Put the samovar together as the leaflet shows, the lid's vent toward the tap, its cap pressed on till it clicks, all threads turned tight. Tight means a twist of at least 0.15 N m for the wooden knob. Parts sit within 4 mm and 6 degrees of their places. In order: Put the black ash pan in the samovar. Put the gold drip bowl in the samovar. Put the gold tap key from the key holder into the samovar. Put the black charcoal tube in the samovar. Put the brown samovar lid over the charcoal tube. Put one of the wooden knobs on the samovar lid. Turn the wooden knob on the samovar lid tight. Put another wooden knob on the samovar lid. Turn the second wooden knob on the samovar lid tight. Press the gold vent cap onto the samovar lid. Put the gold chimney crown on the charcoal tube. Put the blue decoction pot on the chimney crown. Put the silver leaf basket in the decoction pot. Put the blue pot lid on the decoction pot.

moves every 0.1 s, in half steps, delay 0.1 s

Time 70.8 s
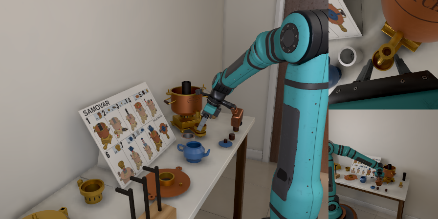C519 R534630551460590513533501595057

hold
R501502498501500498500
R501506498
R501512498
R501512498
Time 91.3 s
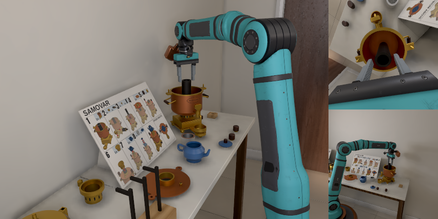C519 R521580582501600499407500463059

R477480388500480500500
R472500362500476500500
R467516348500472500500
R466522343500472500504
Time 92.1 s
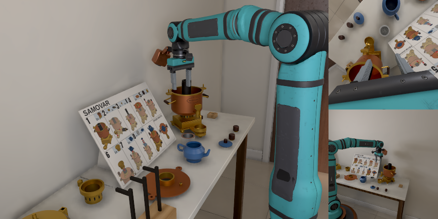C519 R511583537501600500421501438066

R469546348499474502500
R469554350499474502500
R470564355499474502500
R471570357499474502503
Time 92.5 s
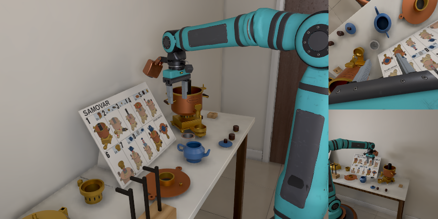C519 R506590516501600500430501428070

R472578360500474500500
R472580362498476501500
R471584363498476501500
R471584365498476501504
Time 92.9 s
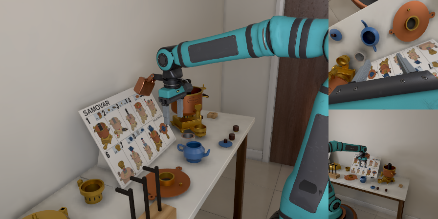C519 R502603493501600501441501419073

R473584364499476502500
R473584366499476502500
R474584375499478502500
R478580392498480501500
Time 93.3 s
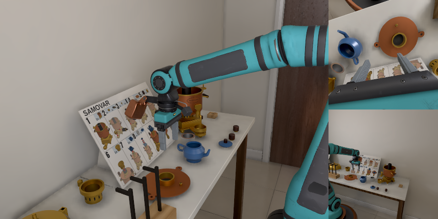C519 R497617471501600501453501412077

R483570425
R491556456498492501500
R497536481
R500518494
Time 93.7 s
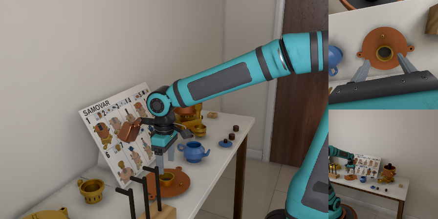C519 R494629459500600500460501408077

hold
R501500498
hold
hold
R502510501
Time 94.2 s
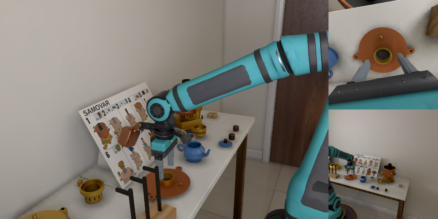C519 R494630459500600500460500408077

R502524501500502500500
R502538501
R500544500
R500540500
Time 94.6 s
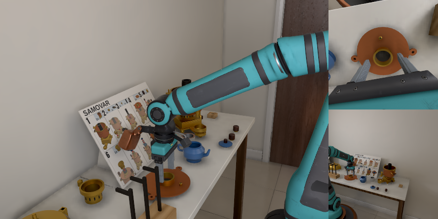C519 R494635459500600500460500409077

R500530500
R500516500
hold
hold
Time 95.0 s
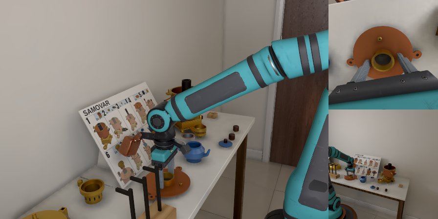C519 R494639459500600500460500409077

R502498499499500502476
hold
hold
hold
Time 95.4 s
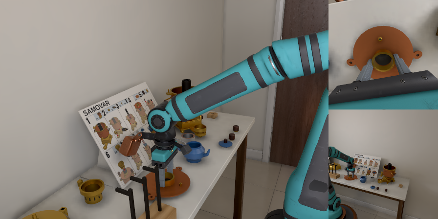C519 R494639459500600500460500408057

R501498498500500500500
R501498498500500500494
hold
R502498501
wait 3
R501482498
R501462502
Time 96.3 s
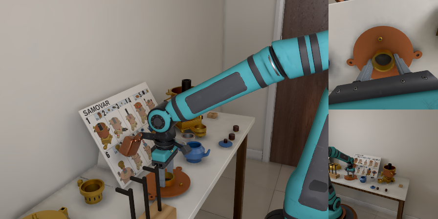C519 R494639459500600500460500408057

R506434522500504500500
R511416549500508500500
R519406582500512500500
R523406606500516500500
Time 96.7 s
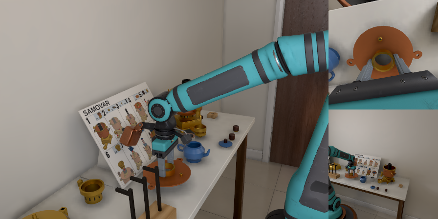C519 R496628465500600499457499410057

R527408620502518501500
R529412626502518499500
R529412626502518499500
R529412628501518498500
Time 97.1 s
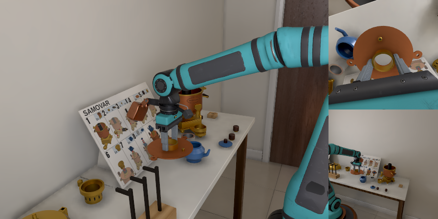C519 R500614485499600499448499415057

R529412628501520498500
R529412628502520499500
R529412626502520499500
R529410626502518499500
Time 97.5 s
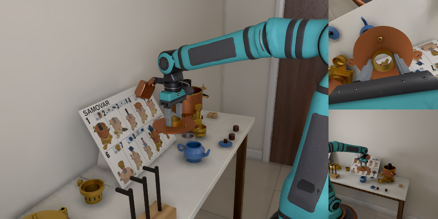C519 R504600506500600499439499421057

R529410626500518500500
R529412628500518500500
R528416630500520500500
R530420633502520499500
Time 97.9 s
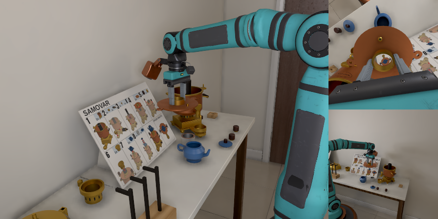C519 R509584529499600499430499429057

R531426635502520499500
R533432638502520499500
R532444641501522498500
R532454646501522498500
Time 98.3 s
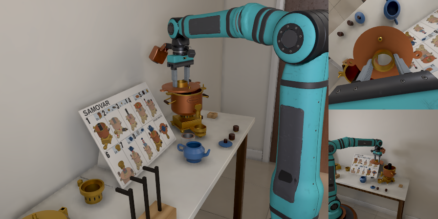C519 R514574551500600499422499438057

R532466648501522498500
R532476646502522501500
R529490635502520501500
R526504615502518501500
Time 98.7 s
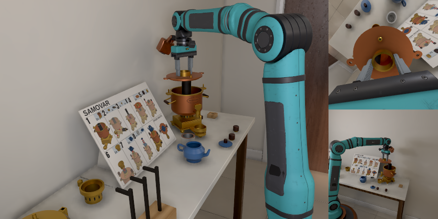C519 R519571572499600500415499447057

R518518578
R510526540501506498500
R503522511
R500512500
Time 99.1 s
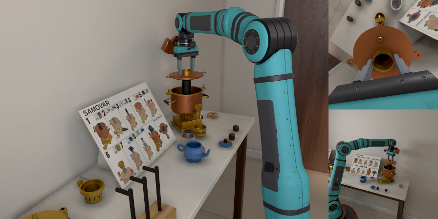C519 R521575583500600500413500451057

hold
R501498498
hold
hold
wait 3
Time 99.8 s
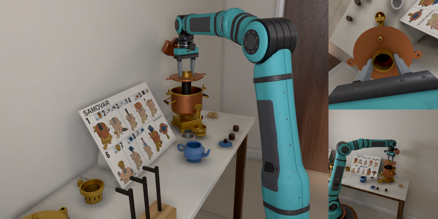C519 R521576583500600500413500451057

R499500498
R498506499
R498512499
R500516500
R501520498
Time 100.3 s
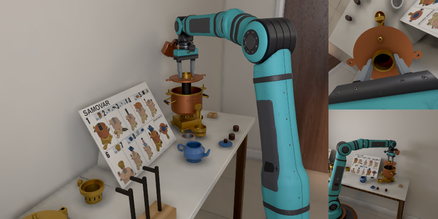C519 R521578583500600500413500451057

R501528496501500502500
R501538496
R501548496
R501550498
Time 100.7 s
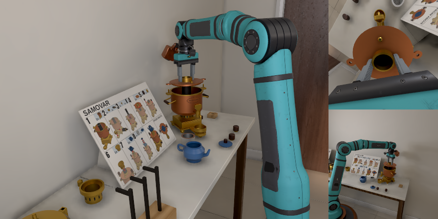C519 R521586583499600500413499451057

R499546498
R499534498
R501524496
R501510496
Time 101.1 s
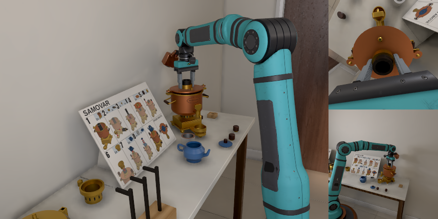C519 R521592583499600500413499451057

hold
hold
hold
R501498498498500499514
hold
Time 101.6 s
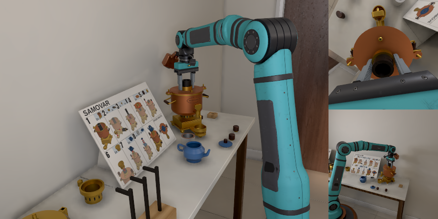C519 R521592583499600500413500451057

hold
hold
hold
hold
R499480498
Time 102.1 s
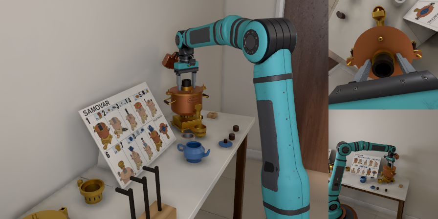C519 R521592583499600500413499451071

R501460496
R501428496
R507408491502502501496
R531414471502512501500
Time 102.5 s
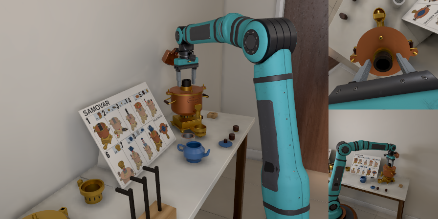C519 R521584583499600500413499451067

R561438444500522500496
R589482419500530500500
R600524407501532498496
R600562409501532498500
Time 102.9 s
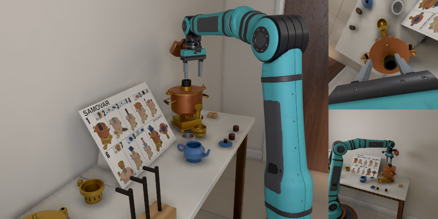C519 R533578573499600500407499464059

R594588416501530498497
R588602423500528500500
R583608425500528500497
R581612425500528500500
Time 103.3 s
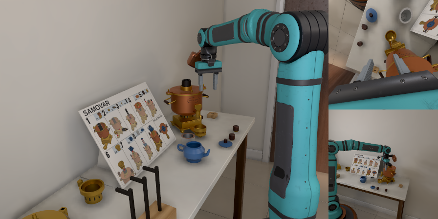C519 R547594560499600500402499480053

R578614426501526498497
R578614426501526498500
R577612430501524498500
R572608435500524500500
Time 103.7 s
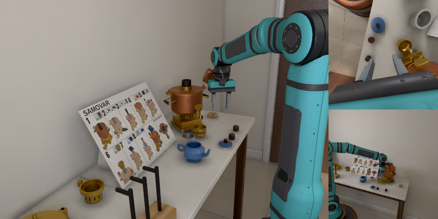C519 R560613548500600500400500495050

R561600444500520500500
R542582460500514500500
R523562475501508498497
R510536488
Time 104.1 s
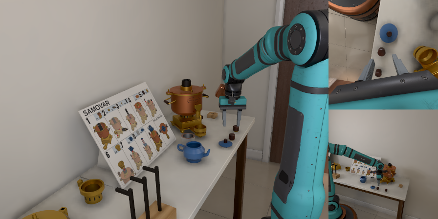C519 R569629541499600500400499505047

R504518495
hold
hold
hold
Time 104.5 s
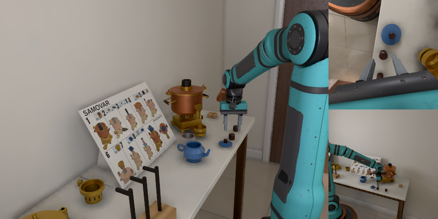C519 R569631541500600500400500505047

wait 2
R501510498
R500524500
R500540500498498499500
R500546500
R499542498
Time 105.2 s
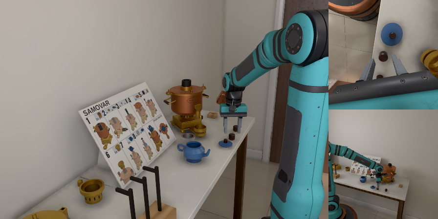C519 R569636541500600500400500505047

R499530496
R499516496
R501506496
hold
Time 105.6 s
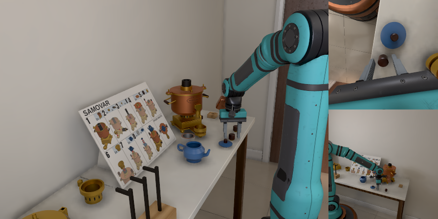C519 R569640541500600499400500504047

R501498498502500501477
hold
hold
hold
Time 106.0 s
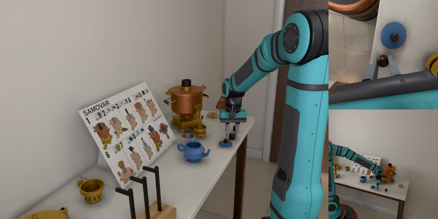C519 R569640541500600500400500504027

hold
R501498498500500500496
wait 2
R501478498
R500456500
R493418502
R484390506
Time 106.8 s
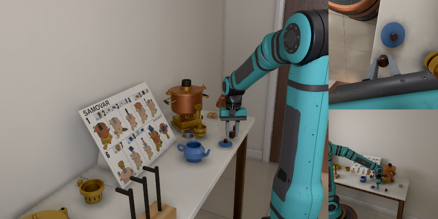C519 R568633541500600500400500504027

R458372517500498500500
R432370529
R411374538500494500500
R401378543
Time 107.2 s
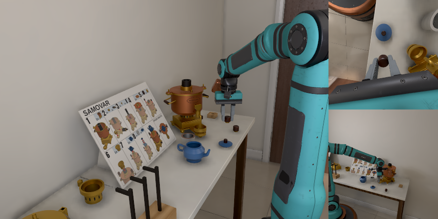C519 R558612546501600500400501503027

R396382546499494502500
R391386549499494502500
R386394552499492502500
R380402552
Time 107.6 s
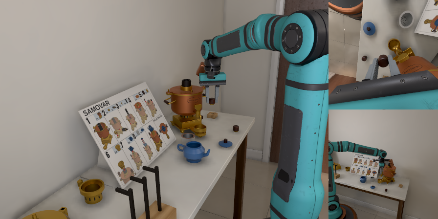C519 R540594554500600500400500499027

R372416556499492502500
R366428558500492500500
R360444563500492500500
R360456563500492500500
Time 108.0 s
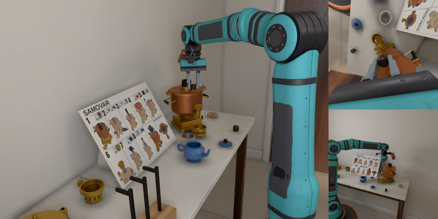C519 R521584563501600500400501495027

R370476557499494502500
R389494550499494502500
R420514534
R450524522
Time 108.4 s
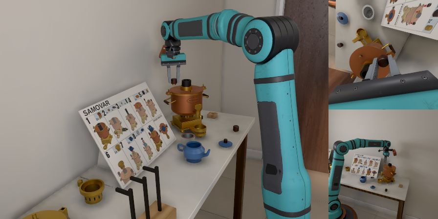C519 R501582572501600500400501491027

R477522508
hold
R496504499
hold
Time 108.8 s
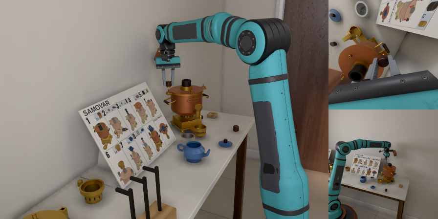C519 R499585573500600500400500491027

hold
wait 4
R501504498502500501500
R501510498
R501518498
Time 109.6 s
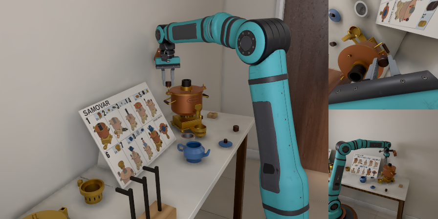C519 R499586573500600500400500491027

R501520498
R501520498
R501520498
hold
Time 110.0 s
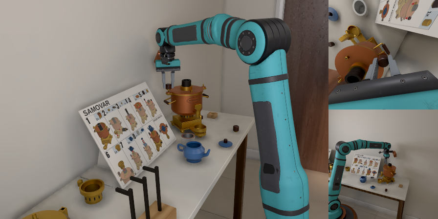C519 R499589574500600500400500491027

hold
hold
R501500498500542500500
R501500498500584500500
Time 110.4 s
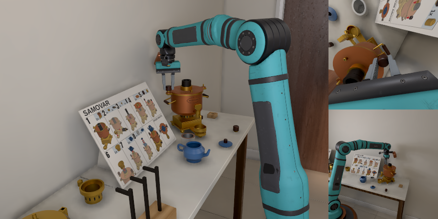C519 R499590574500600500400500495027

R501500498500622500500
R501500498500632500500
R501500498500636500500
R501500498500636500500
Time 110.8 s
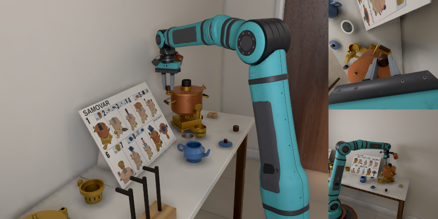C519 R499590574500600500427500568027

R501500498500636500500
R501500498500636500500
R501500498500636500500
R501500498500636500500
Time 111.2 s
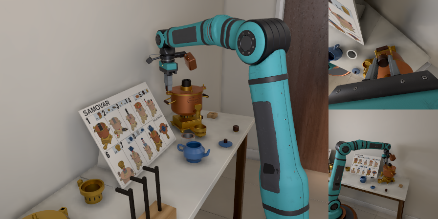C519 R499590574500600500494500600027

R501500498500636500500
R501500498499630502510
R501500498499594502508
hold
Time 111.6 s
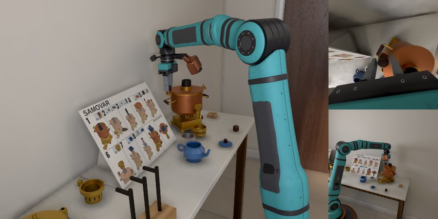C519 R499590574500600500557500582035

R501496498500518500500
R501496498500496500500
R501498498500458500500
R501498496500416500500
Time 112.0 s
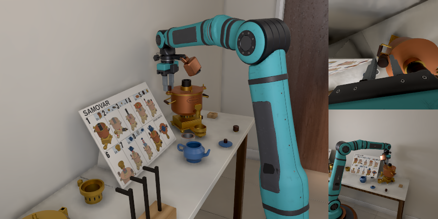C519 R499590574500600500556500583035

R501496496500382500500
R501496496501368498500
R499496498500366500500
R499498498502364501500
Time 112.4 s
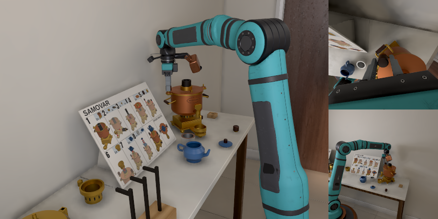C519 R499590574500600499481501598035

R499498498502366501500
R501496496502364501500
R501496496502366501500
R501496496500366500500
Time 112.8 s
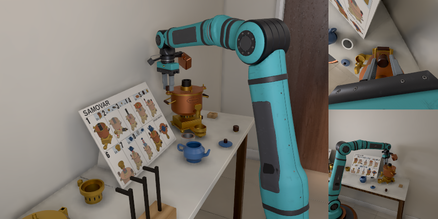C519 R499590574500600500424500565035

R501498498500366500500
R501498498500372500489
R501498498502408501500
R501498498502450501500
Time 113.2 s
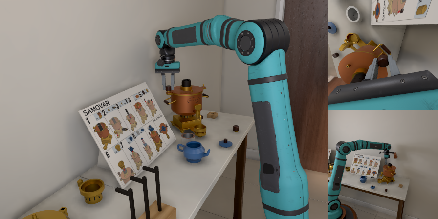C519 R499590574500600500400500499027

hold
R501498496500504500496
R501498496500542500500
R501498496500584500500
